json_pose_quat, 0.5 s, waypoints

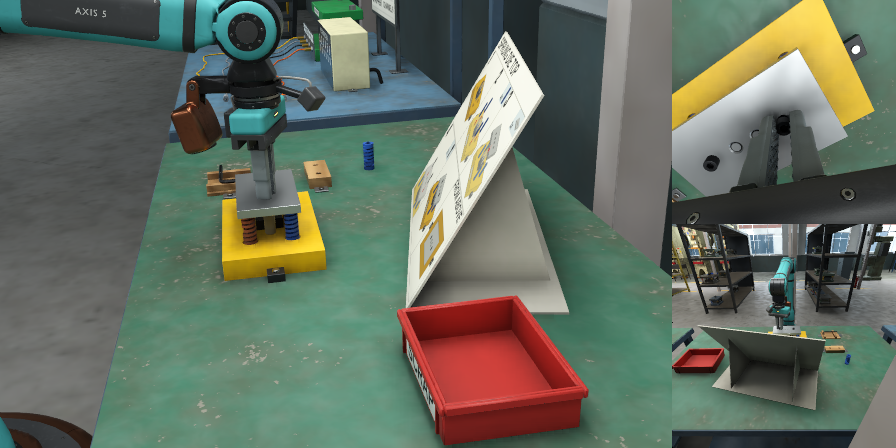R 533 -278 99, 0 0 -100, -68 -73 0, 12. Camera 99 -1221 465, 46 80 -38, 85 -52 -6
{"arm": {"position": [0.533, -0.278, 0.099], "rotation": [0.000, -0.930, 0.368, 0.000], "gripper": 0.012}}

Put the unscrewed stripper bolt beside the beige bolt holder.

{"arm": {"position": [0.533, -0.279, 0.099], "rotation": [0.000, -0.627, 0.779, 0.002], "gripper": 0.027}}
